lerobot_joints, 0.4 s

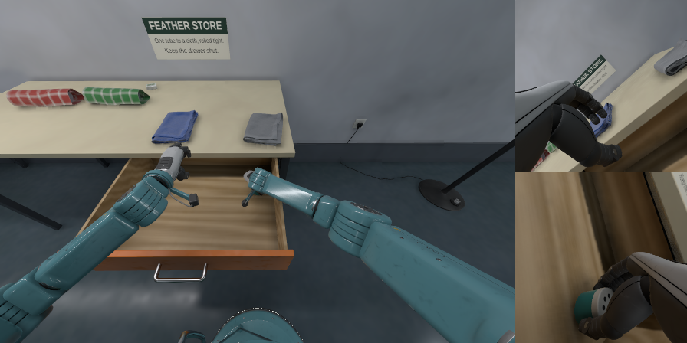R joints 62 -2 -73 50 14 -50 29, 627 7 656, 16 -26 -95, 85 53 0, 44, tips 15 13 124, 22 71 126, 4 74 126. L joints 27 41 -34 129 -14 -67 58, 558 226 875, 59 4 -81, -81 -6 -59, 46, tips 15 -16 124, 21 -78 125, 4 -78 125. Torso joints 218. Base. Head 0 49. Camera 185 0 1268, 66 0 -75, 0 -100 0
{"right_j1.pos": 62.0, "right_j2.pos": -1.7, "right_j3.pos": -73.3, "right_j4.pos": 50.5, "right_j5.pos": 14.4, "right_j6.pos": -49.6, "right_j7.pos": 28.6, "right_grip.pos": 46, "right_thumb_x.pos": 15.4, "right_thumb_y.pos": 13.3, "right_thumb_z.pos": 124.4, "right_index_x.pos": 21.5, "right_index_y.pos": 70.8, "right_index_z.pos": 125.5, "right_middle_x.pos": 3.9, "right_middle_y.pos": 73.9, "right_middle_z.pos": 125.7, "left_j1.pos": 27.0, "left_j2.pos": 41.0, "left_j3.pos": -33.7, "left_j4.pos": 129.3, "left_j5.pos": -13.8, "left_j6.pos": -66.9, "left_j7.pos": 57.7, "left_grip.pos": 48, "left_thumb_x.pos": 14.8, "left_thumb_y.pos": -16.4, "left_thumb_z.pos": 124.2, "left_index_x.pos": 21.3, "left_index_y.pos": -77.6, "left_index_z.pos": 125.4, "left_middle_x.pos": 3.9, "left_middle_y.pos": -78.0, "left_middle_z.pos": 125.4, "t1.pos": 217.6, "forward.pos": 0.0, "left.pos": 0.0, "turn_left.pos": 0.0, "pan.pos": 0.1, "tilt.pos": 48.8}

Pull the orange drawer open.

{"right_j1.pos": 63.6, "right_j2.pos": -1.7, "right_j3.pos": -77.8, "right_j4.pos": 49.0, "right_j5.pos": 16.8, "right_j6.pos": -48.0, "right_j7.pos": 31.5, "right_grip.pos": 30, "right_thumb_x.pos": 16.3, "right_thumb_y.pos": 30.5, "right_thumb_z.pos": 122.3, "right_index_x.pos": 21.0, "right_index_y.pos": 61.9, "right_index_z.pos": 123.2, "right_middle_x.pos": 3.9, "right_middle_y.pos": 65.5, "right_middle_z.pos": 123.5, "left_j1.pos": 27.0, "left_j2.pos": 41.0, "left_j3.pos": -33.7, "left_j4.pos": 129.3, "left_j5.pos": -13.8, "left_j6.pos": -66.9, "left_j7.pos": 57.7, "left_grip.pos": 48, "left_thumb_x.pos": 15.0, "left_thumb_y.pos": -16.6, "left_thumb_z.pos": 124.2, "left_index_x.pos": 21.3, "left_index_y.pos": -76.9, "left_index_z.pos": 125.4, "left_middle_x.pos": 4.0, "left_middle_y.pos": -78.0, "left_middle_z.pos": 125.4, "t1.pos": 217.5, "forward.pos": 0.0, "left.pos": 0.0, "turn_left.pos": 0.0, "pan.pos": 0.2, "tilt.pos": 48.8}
